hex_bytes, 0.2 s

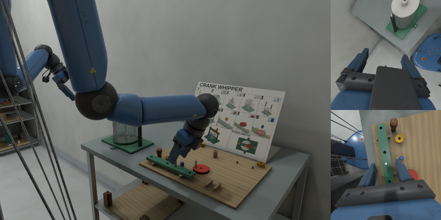R 43 376 758, -35 89 30, 65 0 76, 54. L -413 219 1120, 55 81 19, -20 35 -92, 94. Base. Camera 453, 0 27 96, 100 0 0

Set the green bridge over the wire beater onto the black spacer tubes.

7F88068C38008008006DB800800800800800800000800800800
